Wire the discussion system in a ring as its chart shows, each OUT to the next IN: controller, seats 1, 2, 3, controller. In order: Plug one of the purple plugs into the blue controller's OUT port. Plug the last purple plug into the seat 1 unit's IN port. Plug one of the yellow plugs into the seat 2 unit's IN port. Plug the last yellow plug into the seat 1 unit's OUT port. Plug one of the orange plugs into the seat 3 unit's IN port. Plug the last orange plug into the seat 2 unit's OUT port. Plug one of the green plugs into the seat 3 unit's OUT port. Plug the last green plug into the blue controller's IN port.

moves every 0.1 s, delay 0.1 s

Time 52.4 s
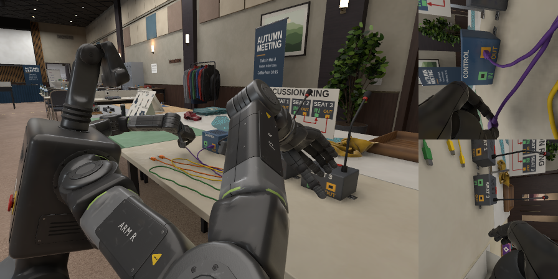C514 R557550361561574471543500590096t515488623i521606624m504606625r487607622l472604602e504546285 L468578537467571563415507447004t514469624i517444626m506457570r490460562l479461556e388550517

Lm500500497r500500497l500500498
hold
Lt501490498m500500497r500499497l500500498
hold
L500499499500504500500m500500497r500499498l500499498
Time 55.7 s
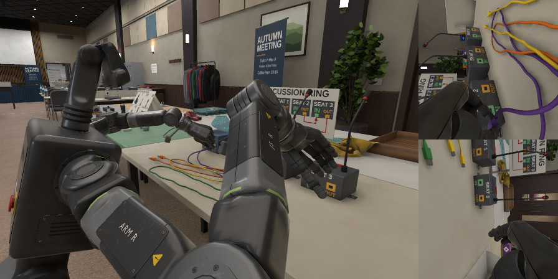C514 R557550361560574471543500590096t515488623i521606624m504606625r487607622l472604602e504547285 L504575510551571549426508566005t514469624i516444626m507455562r490457556l478458551e386547517

L534500453500504499500e543497492
L534500454500504499500
L534500454500504500500t501490497
L534500453500504500500
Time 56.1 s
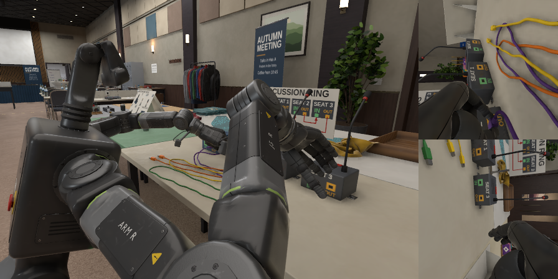C514 R557550361561574471543500590096t515488623i521606624m504606625r487607622l472604602e504546285 L517575493553571546429508570005t514469624i516444626m507455562r490457556l478458551e402546515

L534499453500504499500
L534500455500504499500t502488497i502511496e544499479
L535501458500504499500t503489497i502510496e543498477
L535504470500503500500t503487496i502512495
